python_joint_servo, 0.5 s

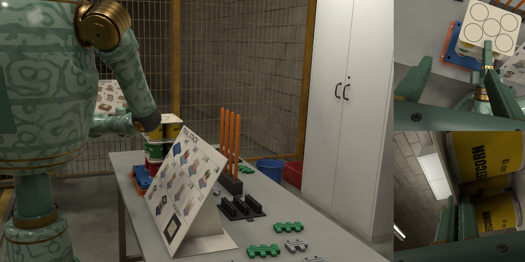R joints 29 13 -73 84 0 -142 65, 458 -181 263, 71 -70 0, 0 0 -100, 2. L joints 92 22 -85 105 97 -77 -126, 460 -40 462, 34 -45 -83, -80 -60 0, 66. Torso joints 567. Base. Camera -891 -700 563, 95 23 -23, 23 -97 1
right.servo_j([0.511, 0.229, -1.280, 1.458, 0.000, -2.484, 1.133])
right.gripper.move(0.002)
left.servo_j([1.614, 0.390, -1.492, 1.828, 1.689, -1.345, -2.194])
left.gripper.move(0.066)
torso.move(0.567)
base.move(0.000, 0.000, 0.000)

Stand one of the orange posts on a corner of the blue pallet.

right.servo_j([0.508, 0.227, -1.279, 1.458, 0.000, -2.485, 1.131])
right.gripper.move(0.022)
left.servo_j([1.615, 0.391, -1.491, 1.826, 1.692, -1.346, -2.198])
